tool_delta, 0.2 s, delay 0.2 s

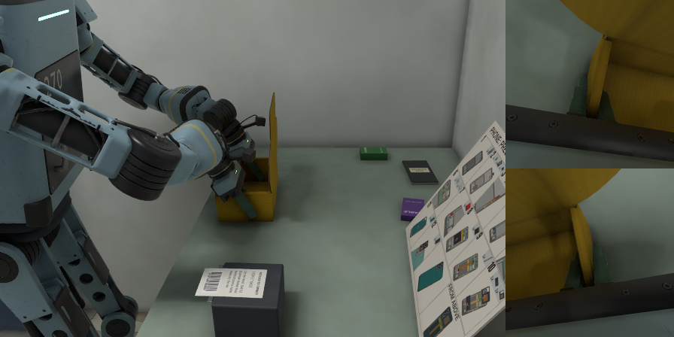R -35 548 979, 50 87 -5, -10 1 -99, 11. L -11 554 1197, 49 87 -5, -9 0 -100, 9. Base. Camera 577, -3 41 91, 100 6 0

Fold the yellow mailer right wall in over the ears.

R500501503500500500498 L497499508501502499499 B500500500
